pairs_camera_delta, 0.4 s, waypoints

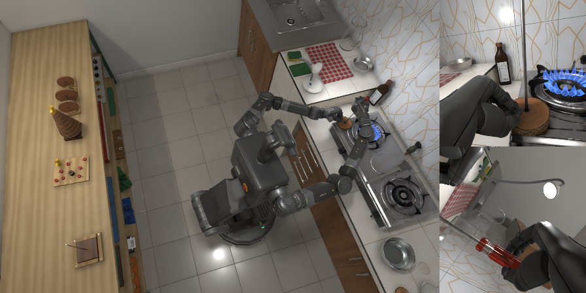R 805 -252 1564, 64 -68 36, -77 -59 25, 17, tips 16 31 124, 24 63 126, 7 63 125, -10 43 56, -22 41 51. L 767 -169 1792, 61 52 60, -69 72 7, 0, tips 14 -42 123, 22 -51 126, 4 -50 125, -13 -51 122, -28 -53 109. Base. Camera 1642, 1 -43 -90

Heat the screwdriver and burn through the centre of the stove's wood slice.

R: position x=+0 y=+2 z=+3 grip=-15 thumb thumb_x=+2 thumb_y=+25 thumb_z=-9 index index_x=-2 index_y=-11 index_z=-3 middle middle_x=-1 middle_y=-13 middle_z=-6 | L: position x=+0 y=+2 z=+4 rotation rx=-0.1 ry=-0.3 rz=+0.1 thumb thumb_x=+1 thumb_y=-3 thumb_z=-1 index index_x=+0 index_y=+3 index_z=-1
